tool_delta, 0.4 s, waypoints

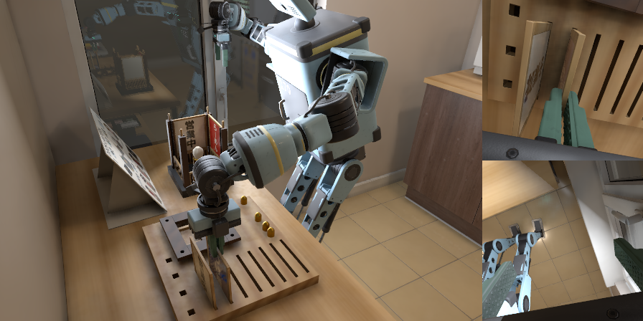R -92 411 1637, 0 100 0, -31 0 95, 110. L -65 615 654, 1 100 0, 90 -1 44, 5. Base. Camera 757, -1 49 87, 100 1 0

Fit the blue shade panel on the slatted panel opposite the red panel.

R500500500 L510504428501500500495 B500500500
